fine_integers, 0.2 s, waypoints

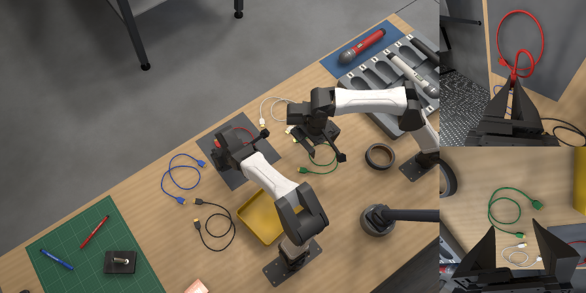R 278 15 904, -4 -9 -100, -1 100 -8, 75. L 456 251 886, 52 1 -85, -85 11 -52, 9. Camera 8 553 2045, 38 -21 -90, -56 -82 -4
27755,1472,90439,67,-30994,1319,7500,45619,25075,88639,-17971,19940,-4905,897

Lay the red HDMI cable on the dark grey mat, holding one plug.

27750,1477,90442,70,-30995,1318,7500,45610,25160,85934,-19050,19770,-4475,0
